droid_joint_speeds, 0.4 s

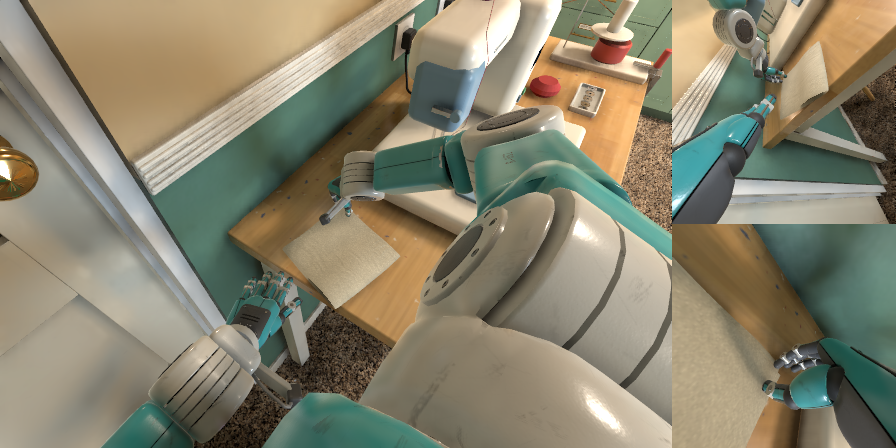R joints 22 70 -52 77 34 -34 55, 302 -408 772, -13 -14 -98, 91 -40 -6, 20, tips 10 20 83, 13 44 82, 2 55 82, -8 58 80, -18 53 72. L joints 49 5 -90 97 19 -52 29, 243 -149 823, 14 -10 -99, -34 93 -14, 20, tips 37 -68 49, 17 -95 64, 3 -101 67, -12 -95 65, -26 -81 56. Torso joints 370. Head -55 52. Camera 80 -63 1253, 35 -50 -79, -82 -57 0

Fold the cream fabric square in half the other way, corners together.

[0.06, -0.03, -0.02, -0.14, 0.13, 0.06, -0.16, 0.71, 0.000, 0.000, 0.000, 0.000, 0.000, 0.000, 0.000, 0.000, 0.000, 0.000, 0.000, 0.000, 0.000, 0.000, 0.000, 0.00, 0.00, 0.00, 0.00, 0.00, 0.00, 0.00, 0.70, 0.000, 0.000, 0.000, 0.000, 0.000, 0.000, 0.000, 0.000, 0.000, 0.000, 0.000, 0.000, 0.000, 0.000, 0.000, 0.000, 0.00, 0.00]
